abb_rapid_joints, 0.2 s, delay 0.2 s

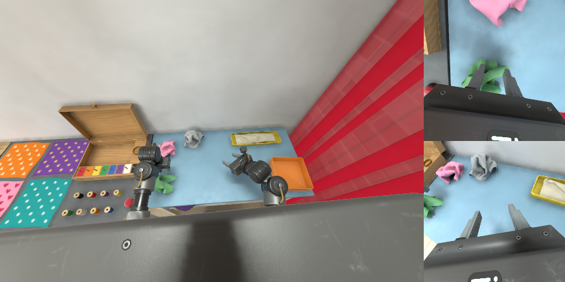R joints -12 -9 13 111 -51 -50 3, 443 -128 148, 63 43 -65, 57 -82 0, 60. L joints 3 0 -3 99 -1 -97 4, 440 237 86, 6 0 -100, -1 -100 0, 40. Torso joints 916. Base. Head -5 57. Camera 119 -6 838, 54 -5 -84, -9 -100 0
T_ROB_R: MoveAbsJ [-11.7,-9.4,12.7,111.5,-51.3,-50.3,2.6], vmax, fine, tool0;
T_ROB_R: g_MoveTo 59.8;
T_ROB_L: MoveAbsJ [2.6,-0.2,-3.4,98.5,-1.2,-97.5,3.8], vmax, fine, tool0;
T_ROB_L: g_MoveTo 40.3;
Set_torso [915.8];
Set_base [0.0,0.0,0.0];
Set_head [-4.9,57.0];

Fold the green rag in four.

T_ROB_R: MoveAbsJ [-11.6,-9.4,12.6,111.4,-51.2,-50.3,2.6], vmax, fine, tool0;
T_ROB_L: MoveAbsJ [5.4,-1.0,-1.7,89.7,-3.6,-96.6,-1.0], vmax, fine, tool0;
T_ROB_L: g_MoveTo 37.3;
Set_head [-4.8,57.0];
